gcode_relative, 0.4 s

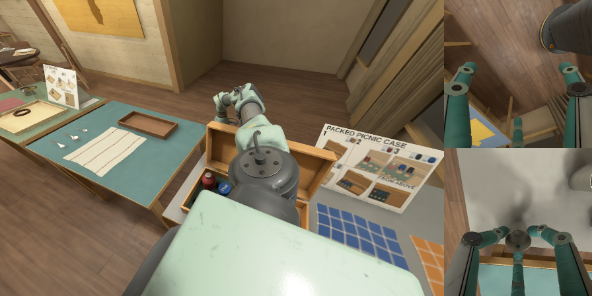R 339 -738 855, 0 0 -100, 40 92 0, 37, tips 0 -26 146, 24 13 146, -22 13 147. L 124 597 1197, 0 0 -100, 0 -100 0, 142, tips 0 82 147, 71 -41 147, -71 -41 147. Base. Head -67 46. Camera 57 -76 1479, 27 -64 -72, -92 -39 0

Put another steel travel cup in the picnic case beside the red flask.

T1 G91 G1 X20.0 Y34.7 Z56.9 A0.1 B0.0 C6.8 S21.9
T2 G91 G1 X-0.1 Y-0.3 Z0.2
